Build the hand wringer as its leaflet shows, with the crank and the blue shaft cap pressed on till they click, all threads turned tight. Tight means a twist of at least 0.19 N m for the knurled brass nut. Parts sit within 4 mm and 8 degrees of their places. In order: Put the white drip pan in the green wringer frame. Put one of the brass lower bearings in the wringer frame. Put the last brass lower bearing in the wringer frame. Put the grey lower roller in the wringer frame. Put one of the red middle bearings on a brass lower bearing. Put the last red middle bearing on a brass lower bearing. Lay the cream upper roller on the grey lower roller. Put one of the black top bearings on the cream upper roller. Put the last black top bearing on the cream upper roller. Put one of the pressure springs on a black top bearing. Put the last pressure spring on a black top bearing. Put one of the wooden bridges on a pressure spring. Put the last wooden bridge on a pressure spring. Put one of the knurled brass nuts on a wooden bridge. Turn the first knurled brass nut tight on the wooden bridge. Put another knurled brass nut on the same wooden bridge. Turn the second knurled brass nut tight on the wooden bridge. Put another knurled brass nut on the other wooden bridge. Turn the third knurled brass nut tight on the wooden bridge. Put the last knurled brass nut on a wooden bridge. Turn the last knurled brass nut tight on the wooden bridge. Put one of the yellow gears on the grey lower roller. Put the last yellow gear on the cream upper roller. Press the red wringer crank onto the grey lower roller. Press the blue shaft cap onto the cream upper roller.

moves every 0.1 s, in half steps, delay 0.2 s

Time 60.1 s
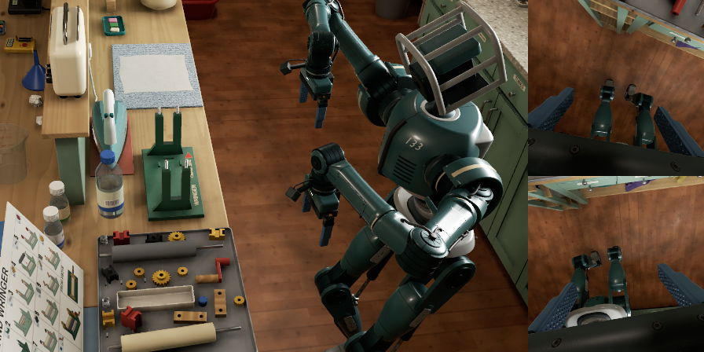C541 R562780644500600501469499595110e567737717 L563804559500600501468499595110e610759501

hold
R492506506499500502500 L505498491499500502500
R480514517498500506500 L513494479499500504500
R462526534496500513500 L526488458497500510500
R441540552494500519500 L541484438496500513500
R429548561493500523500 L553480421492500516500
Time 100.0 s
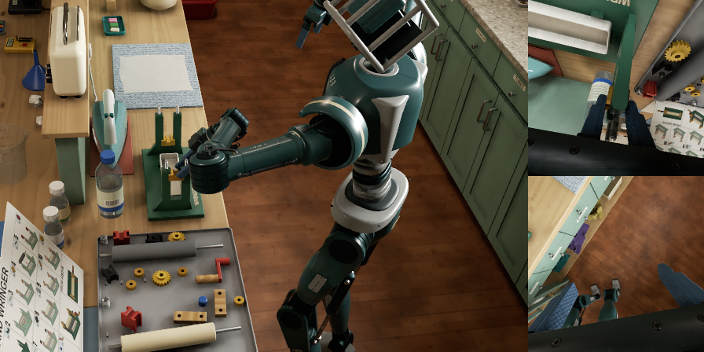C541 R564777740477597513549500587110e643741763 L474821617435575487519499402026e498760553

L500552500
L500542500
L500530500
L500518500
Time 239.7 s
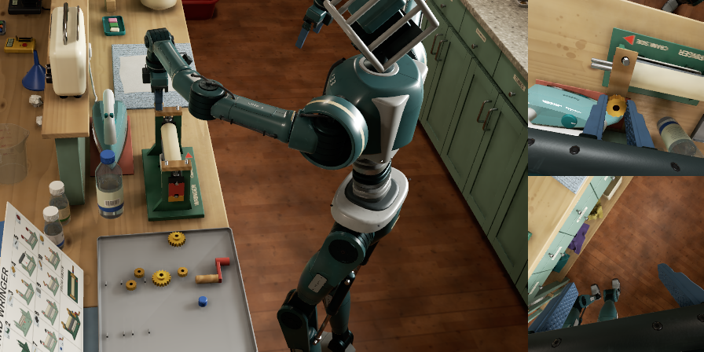C541 R564777740477597513549500587110e643742763 L454808677499600499519499402024e492753613

L501510498
L500500500
hold
hold
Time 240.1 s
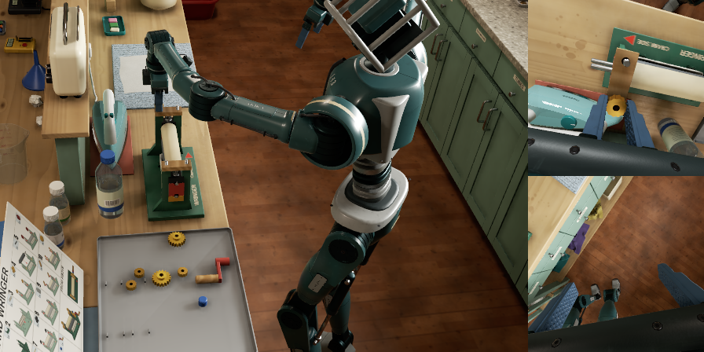C541 R564777740477597513549500587110e643742763 L454809677499600499520500402024e492753612

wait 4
L501502498500524500500
L501502498500562500500
L501504498500586500500
L501504498498592499500
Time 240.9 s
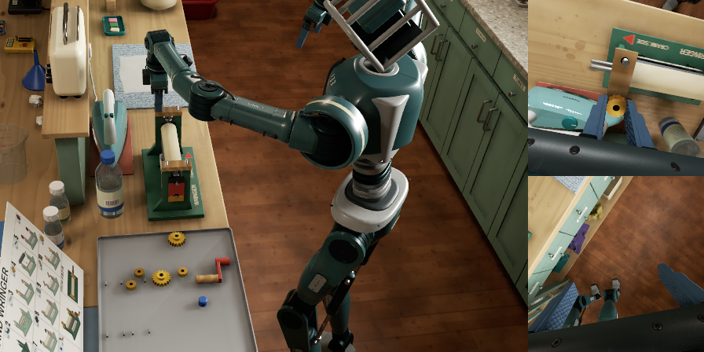C541 R564777740477597513549500587110e643742763 L454809677499600499513500401024e492753612

L501504498498594499500
L499504497498594499500
L499504497498592499500
L499504497498592499500
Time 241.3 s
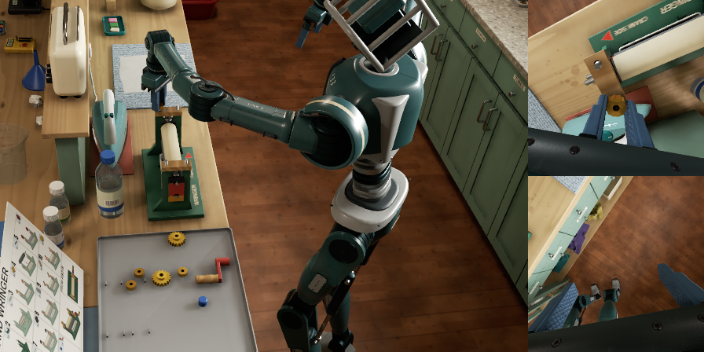C541 R564777740477597513549500587110e643742763 L454809677499600500449499414024e492753612

L499504497498594499500
L499504496498594499500
L499504496498594499500
L498504495498594499500
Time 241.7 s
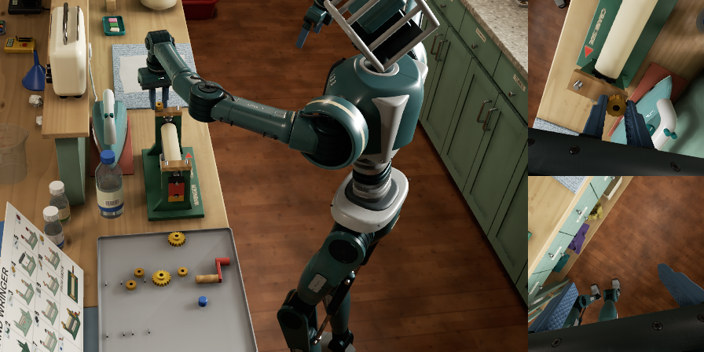C541 R564777740477597513549500587110e643742763 L454809678499600500406499466024e492754612

L497504497498592499500
L497504497497592501500
L497506497497594501500
L497506497498594499500
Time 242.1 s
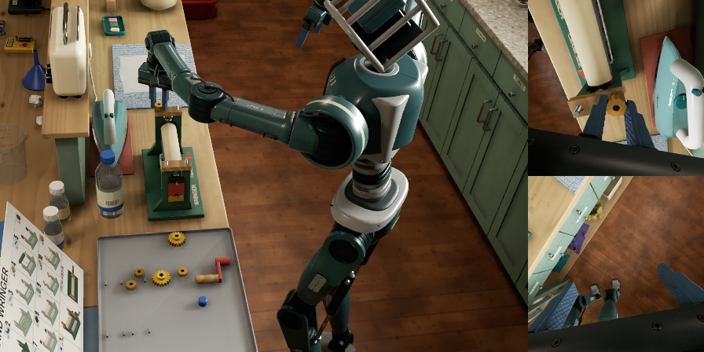C541 R564777740477597513549500587110e643742763 L454809678499600500406499534024e492754612

L495504496498592499500
L495504496497592501500
L495504496497594501500
L494506498498594499500
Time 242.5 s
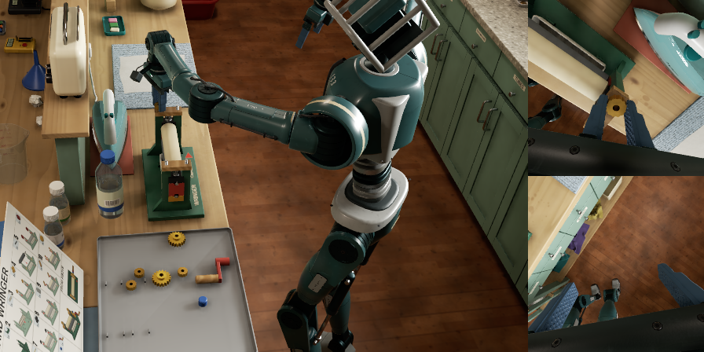C541 R564777740477597513549500587110e643742763 L454809677499600500449499586024e492754612

L494504498498592499500
L494504498497592501500
L494504498497592501500
L494506498497594501500
